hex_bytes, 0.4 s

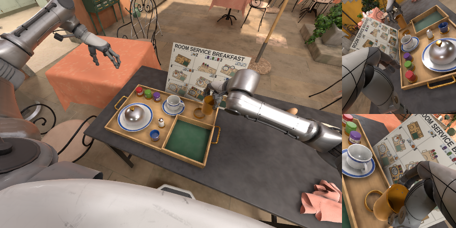R 195 496 428, 0 100 0, -26 1 96, 55, tips 12 13 134, 26 84 135, 6 84 135, -11 46 60. L -333 407 603, 0 100 0, -100 0 9, 95, tips 10 5 134, 26 -106 136, 6 -107 135, -11 -44 71. Base. Head 14 54. Camera 1458, 0 82 58, 100 0 0

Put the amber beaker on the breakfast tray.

8F48F795A81A8018129B87F37FF7FF8008008008008008008008008007FF804802800800800155800800800800800800800800800800800800800800800800800
